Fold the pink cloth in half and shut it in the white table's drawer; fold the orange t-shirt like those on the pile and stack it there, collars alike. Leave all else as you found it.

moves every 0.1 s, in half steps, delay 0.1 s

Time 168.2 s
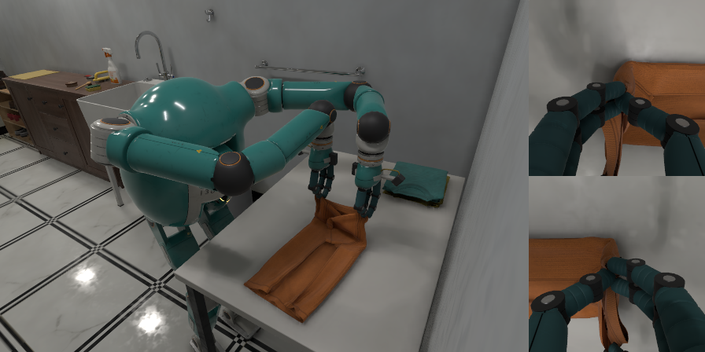C530 R535625444502600499564500577000t500490644i512499645m488501645e481580396 L560626421501600499436500423000t500507643i512500645m488498647e570573496

R472474466e479468459 L474476469499500498500
R472476466499500498500e478472460 L473476467498500497500
R472480466497500499500 L473482467496500498500
R472482466497500499500 L473484467
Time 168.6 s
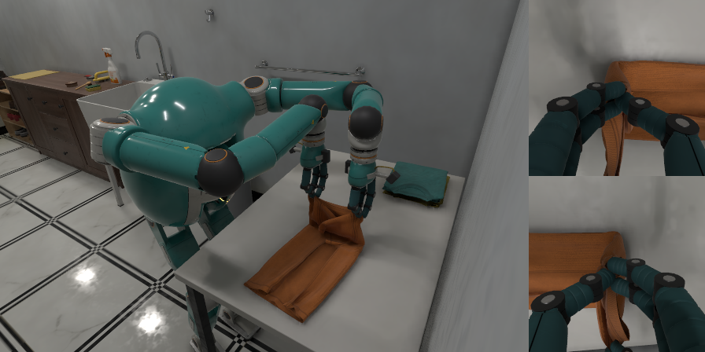C530 R529619437504600498564499577000t500490644i512499645m488501645e476574387 L554621414503600498437500423000t500507643i512500645m488498647e568571489

R472482466499500498500e473478463 L474482469498500497500
R473486467499500498500e470468462 L475486471
R477488472e475474471 L476490475499500498500
R482494481 L483496482
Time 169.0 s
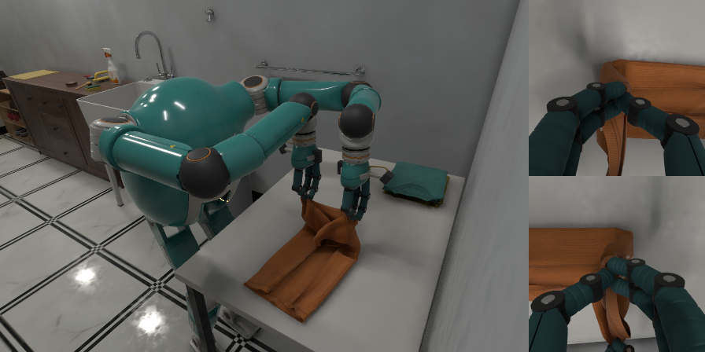C530 R523616430505600496564499577000t500490644i512499645m488501645e471569379 L549618407504600496437500423000t500507643i512500645m488498647e566569482

R489496488 L491496487
R496498493 L496498493
L497500499499500498500
hold
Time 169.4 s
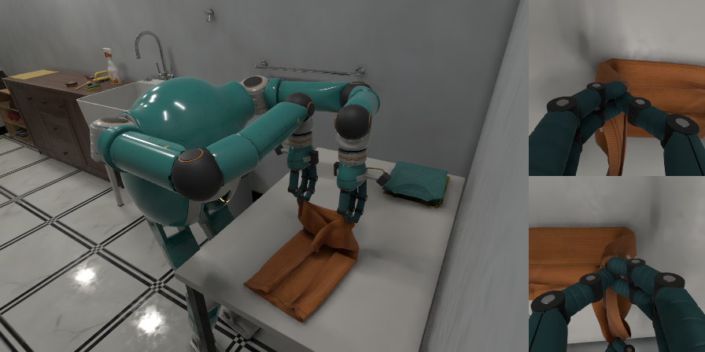C530 R521615427505600496564500577000t500490644i512499645m488501645e468568376 L547617405505600496437500423000t500507643i512500645m488498647e564569478

R500500500499500498500
hold
hold
hold
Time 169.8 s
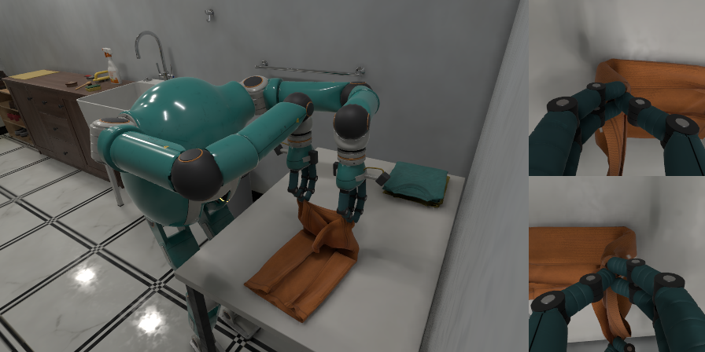C530 R521615427506600496564500577000t500490644i512499645m488501645e468568376 L547617405505600496437500423000t500507643i512500645m488498647e564569479

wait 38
R498500497 L498500497
R492502491 L494502492
R486504483502500499500 L487504485501500497500
R482506476503500498500 L481508479
R475508471504500495500 L477510472502502496500
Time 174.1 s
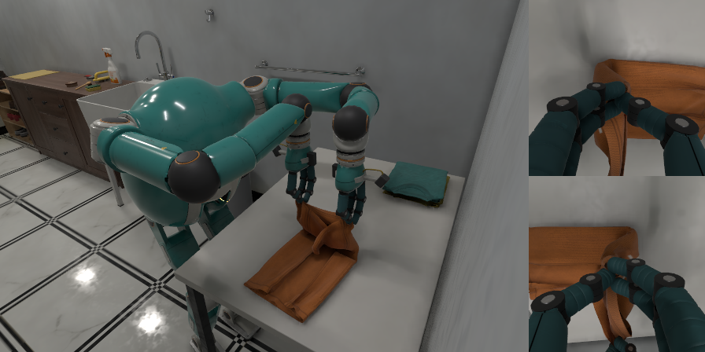C530 R520615425506600496564499577000t500490644i512499645m488501645e466568374 L546618404506600496437501423000t500507643i512500645m488498647e563569477

R470510467504500495500 L474510469502500496500
R469514465504500495500 L473512467501500494500
R469514465504500495500 L474514469501500494500
R472516466505500497500 L474516469
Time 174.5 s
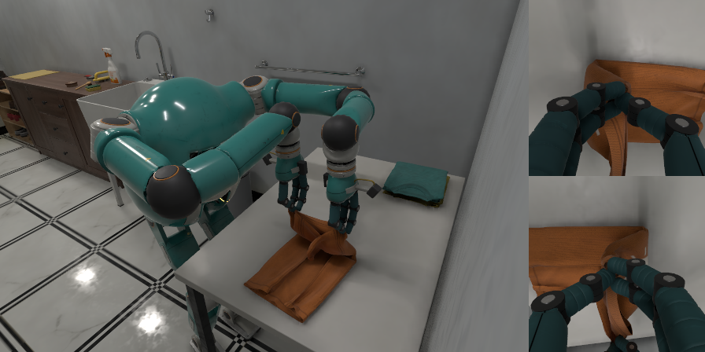C530 R513618417510599499564494577000t500490644i512499645m488501645e455572364 L540620396509600498436504423000t500507643i512500645m488498647e558570467

R472516466505500497500 L473514470502502496500
R473516467504500495500 L474516469501502494500
R472518469506500494500 L474518469500500493500
R472522469506500494500 L474520472501500494500
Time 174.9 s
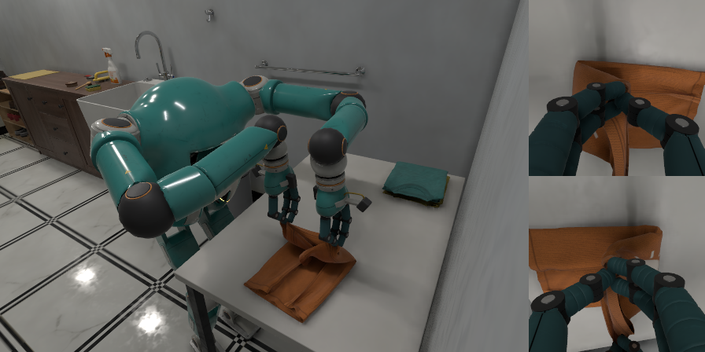C530 R508621411513599502563490577000t500490644i512499645m488501645e448575359 L535623391512599499436507424000t500507643i512500645m488498647e554571461

R473522467504500495500 L474520472501500494500
R474522469504500495500 L475522471501500494500
R473524470504500495500 L475524471501500494500
R473528470506502494500 L475524471503500493500
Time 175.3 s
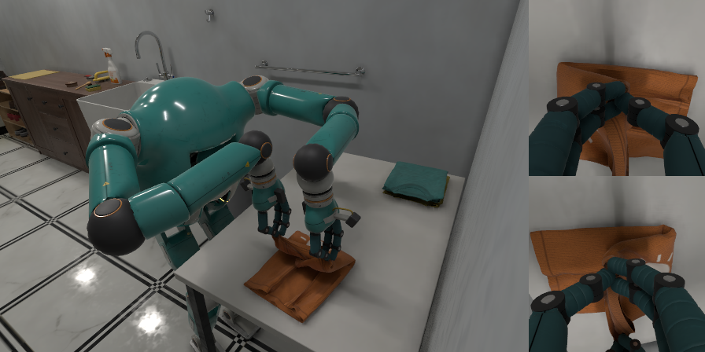C530 R502626404518598506563484576000t500490644i512499645m488501645e436579354 L530628384516599500437510423000t500507643i512500645m488498647e547572454

R474528469504502492500 L477524472503502493500
R475526471503500493500 L477524472501502494500
R475526471504500495500 L478526474501500494500
R474528472507500493500 L478526474503500493500
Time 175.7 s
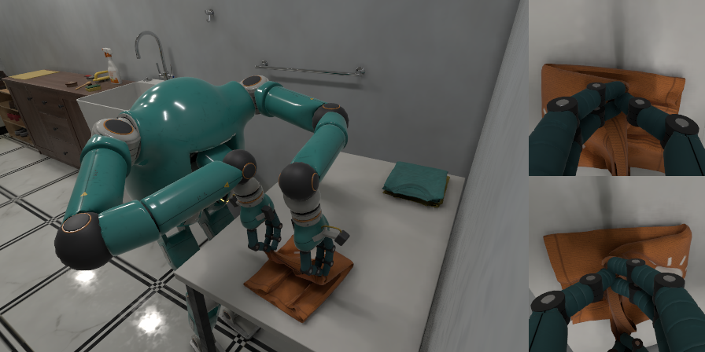C530 R497632398523597508562479575000t500490644i512499645m488501645e424582350 L525633378520598502436515424000t500507643i512500645m488498647e539574447

R475528471507500493500e437504492 L477526472503500493500
R478526474507500493500 L479524476502500492500
R480524477506500494500 L481522479502502492500
R482520481506502494500 L485518481501502494500
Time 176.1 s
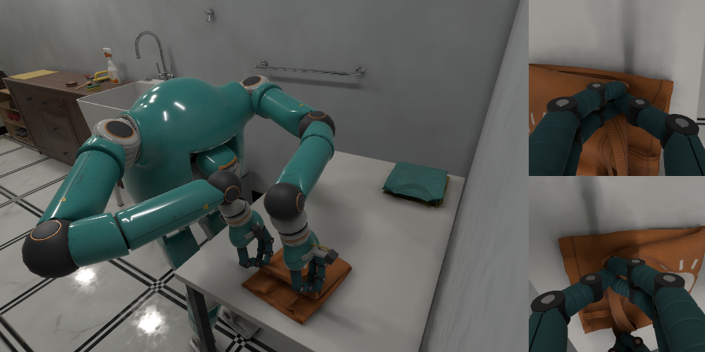C530 R492637392527595513561472574000t500490644i512499645m488501645e411584349 L521639373525597504438519424000t500507643i512500645m488498647e530577441

R484518484504502495500 L487516485502500496500
R488516486503500498500 L489512488502500496500
R491512490503500498500 L491510490
R494508492503500498500 L496508493501500497500
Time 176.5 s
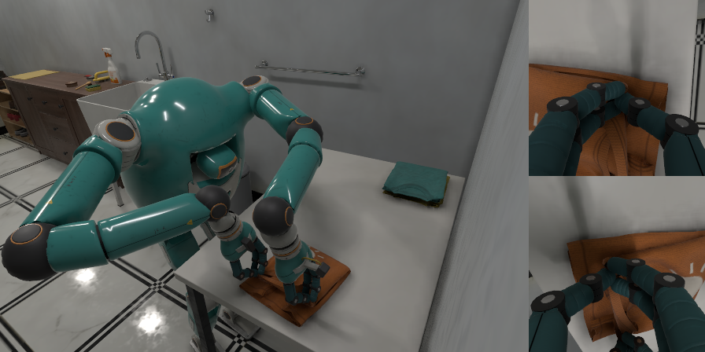C530 R489641388531594516560468573000t500490644i512499645m488501645e403585349 L518642369529596506438523425000t500507643i512500645m488498647e522578437

R497506495 L498506497
L498504497
L499502498
hold
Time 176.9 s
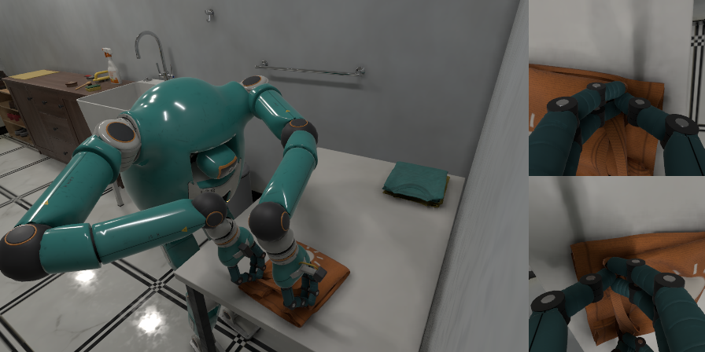C530 R488643387532593517560466572000t500490644i512499645m488501645e401585349 L517643368530595506438524425000t500507643i512500645m488498647e519579436

hold
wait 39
R500496500 L500496500
R498492501498500501500 L501492502
R498486501 L503486501498500501500
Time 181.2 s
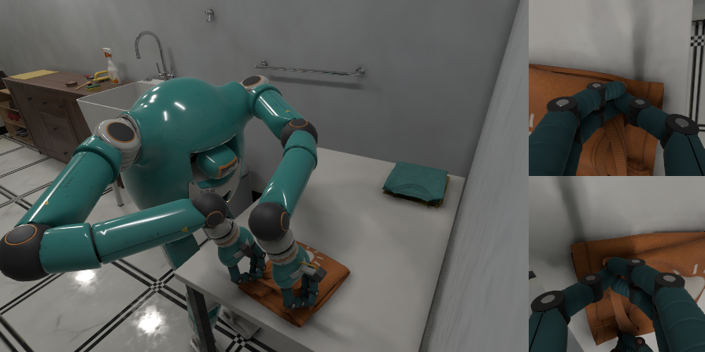C530 R488642387532593517560466572000t500490644i512499645m488501645e401585349 L517643368530595506438524425000t500507643i512500645m488498647e519579436

R499480503497500502500 L503480501
R501470504495500503500 L502472503497500502500
R502464506493500504500 L502468503495500503500
R502464506493500504500 L505464504495500503500
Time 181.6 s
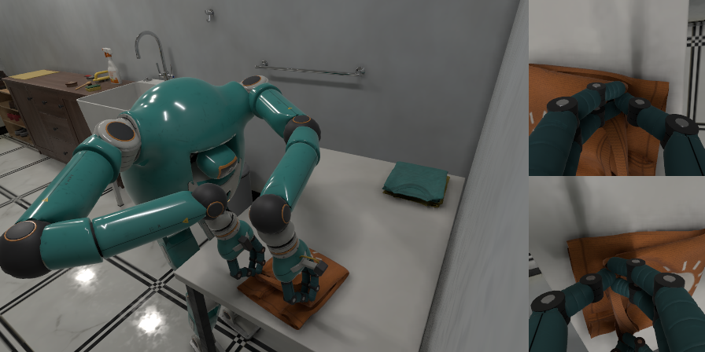C530 R488638387530594515561469573000t500490644i512499645m488501645e402583349 L517639368529596504438522425000t500507643i512500645m488498647e522577437

R502464506493500504500 L505464504496500501500
R503462505494500506500 L502464503496500501500
R503462505494500506500 L502464503495500503500
R503458505495500503500 L505462504495502503500
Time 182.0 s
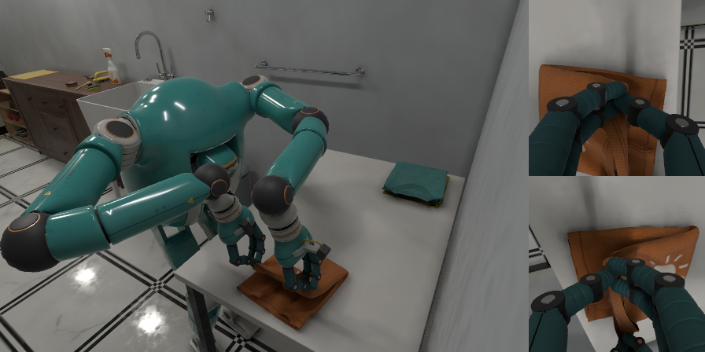C530 R488630389527596510562475575000t500490644i512499645m488501645e407579348 L518631369527596501438518424000t500507643i512500645m488498647e527572439

R503456505495500503500 L506460506495500503500
R503456505496500505500 L503458505497500502500
R503458505496500505500 L505462504497500502500
R503466505495500503500 L505470504494500502500
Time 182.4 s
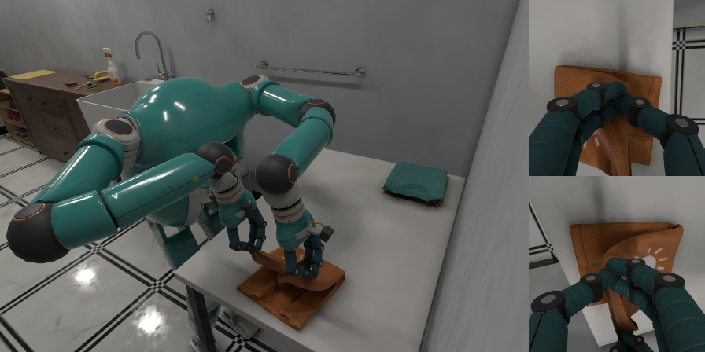C530 R489620390524597507562480576000t500490644i512499645m488501645e413573348 L519621370525597497437514424000t500507643i512500645m488498647e531567442

R502476503497500502500 L504478502494500502500
R500492500500500500500 L499492498
R495506496503500498500 L495504496
R490520492506500494500 L492518491502500496500
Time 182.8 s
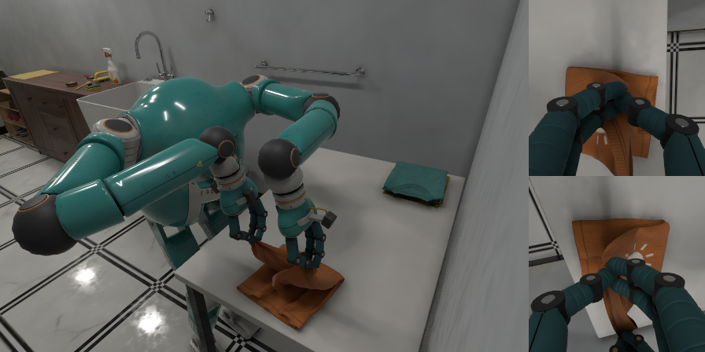C530 R489616390523597505563482576000t500490644i512499645m488501645e414571348 L519618371524597494437511423000t500507643i512500645m488498647e533566443

R487528487506500494500 L488528486
R484536484506500494500 L487534485502500496500
R484540484507500493500e453510502 L487536485502500496500
R487540487507500493500 L488536486502502496500
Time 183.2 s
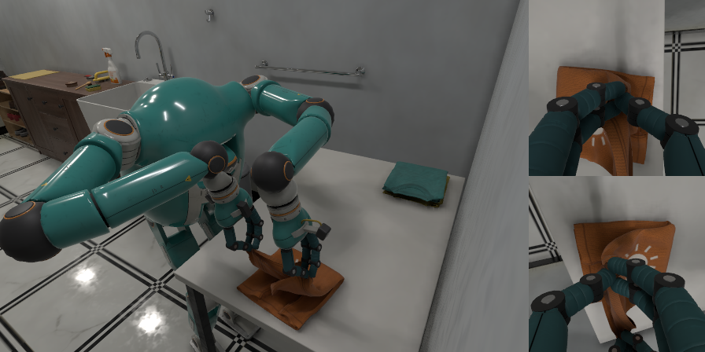C530 R487622387527596509561475575000t500490644i512499645m488501645e404575348 L517624368526596496437514424000t500507643i512500645m488498647e527569439

R488538489506502494500 L489536488
R491536490506502494500 L493536490502500496500
R492534491506500494500 L494534492501500494500
R493534493506500494500 L493532493501500494500
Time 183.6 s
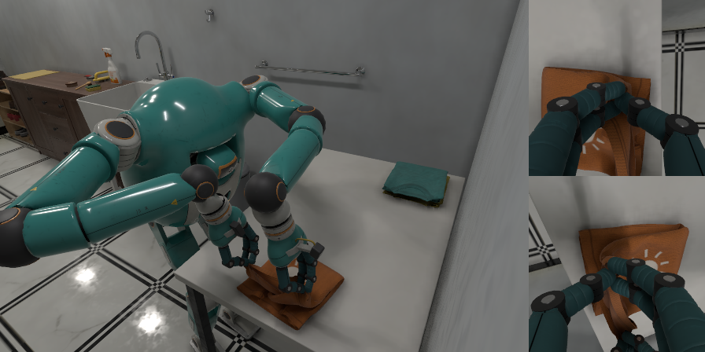C530 R485630385531594513561470573000t500490644i512499645m488501645e398577349 L515631366528596497437516424000t500507643i512500645m488498647e523572438

R494534494506500494500 L494532494502500496500
R495530496506500494500 L495530496502500496500
R495528496506500494500 L498526497502500496500
R496524498 L498524497
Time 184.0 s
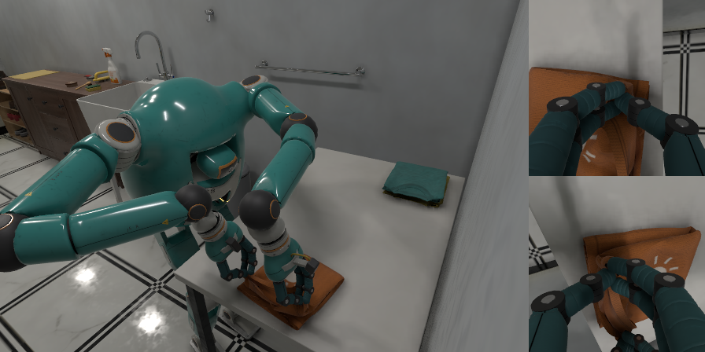C530 R483637384536592517559464572000t500490644i512499645m488501645e393580349 L514637364531595499437520424000t500507643i512500645m488498647e518576436

R499522498503500498500 L498522497501500497500
R500518500503500498500 L499518498501500497500
R499514498503502498500 L499514498
R499510498 L499510498502502499500
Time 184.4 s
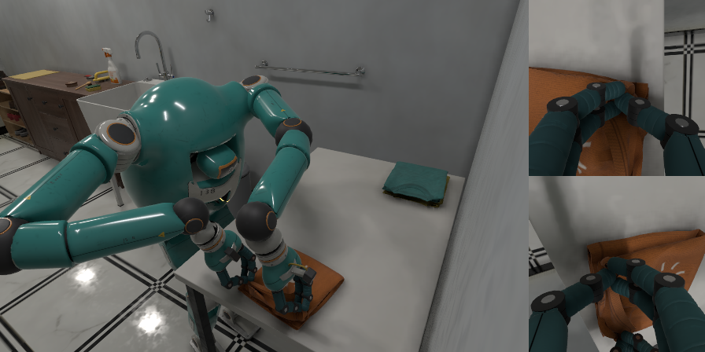C530 R483641383538591519558461571000t500490644i512499645m488501645e390582350 L513642364533594500438522425000t500507643i512500645m488498647e515578435

R500506500501500497500 L500506500
hold
hold
hold
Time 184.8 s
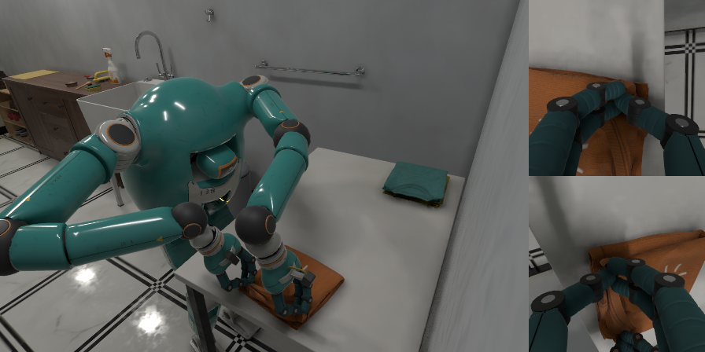C530 R483643383539590520558459571000t500490644i512499645m488501645e389583350 L513643364533594500437522425000t500507643i512500645m488498647e514579435

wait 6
R499502498 L501502497
R495502496 L498502494501500497500
R494502494503500501500 L496502493
R493502493 L493500493499500496500
